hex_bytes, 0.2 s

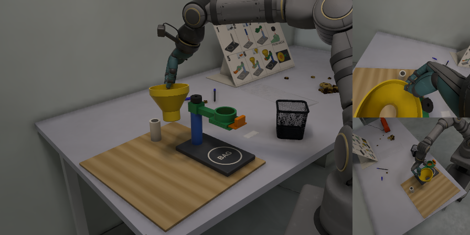R -36 318 886, -30 90 -31, -16 27 95, 0, tips 13 33 103, 17 42 104, 2 42 104. Base. Camera 532, -2 43 90, 100 5 0

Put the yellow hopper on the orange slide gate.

69C6FD6667FE80A805FFF800800800800800800800800800800800800
